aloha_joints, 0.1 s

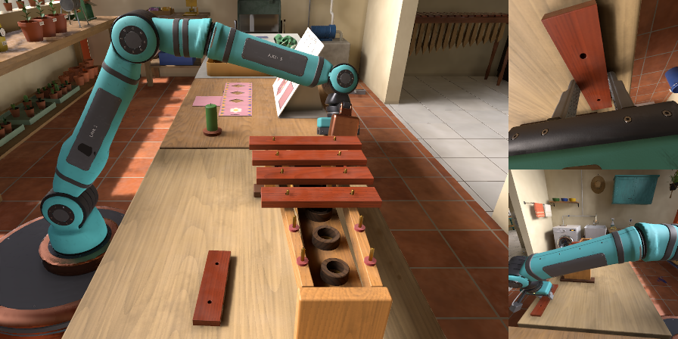R joints 3 25 82 -23 75 98, 889 -131 18, -3 -37 -93, 100 -8 0, 43. Camera 582 -1049 506, 7 87 -48, 100 -8 0
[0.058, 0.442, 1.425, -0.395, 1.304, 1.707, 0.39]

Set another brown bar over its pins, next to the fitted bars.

[0.058, 0.425, 1.390, -0.392, 1.339, 1.654, 0.30]
